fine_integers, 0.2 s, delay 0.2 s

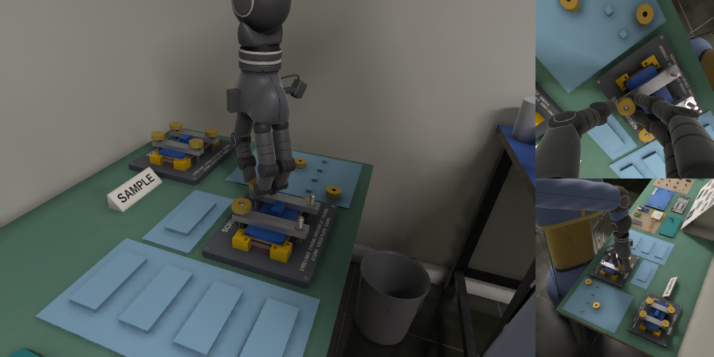R 553 103 871, -1 0 -100, -100 -3 1, 28, tips 0 -26 177, 15 24 178, -15 25 178. Camera 114 341 1157, 75 -44 -50, -49 -87 4
55302,10307,87075,22531,-21841,-81,2787,0,-2574,17659,1517,2444,17825,-1517,2482,17774

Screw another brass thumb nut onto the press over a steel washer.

55293,10426,87186,29185,-11643,-38,2740,0,-2545,17652,1517,2430,17831,-1517,2434,17767
